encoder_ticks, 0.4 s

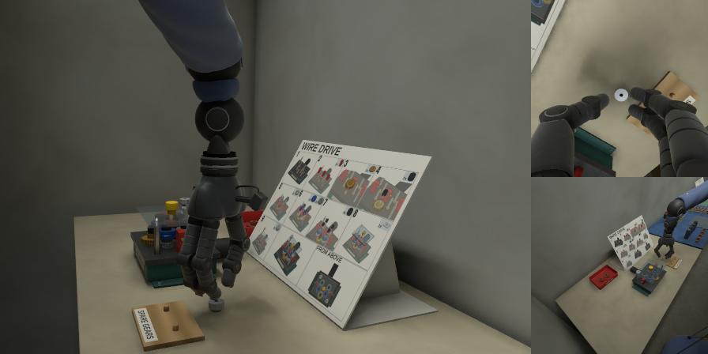R joints 125 59 -132 128 -71 6 -57, 582 -375 51, 0 0 -100, -85 -52 0, 31, tips 0 -28 177, 15 26 178, -15 26 178. Torso joints 604. Camera 341 -1029 323, 44 89 -14, 90 -44 3
3466,2715,547,3503,1242,2121,1394,31,0,-28,177,15,26,178,-15,26,178,604

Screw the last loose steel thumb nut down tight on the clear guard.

3439,2716,549,3498,1251,2099,1392,31,0,-28,177,15,25,178,-15,25,178,604
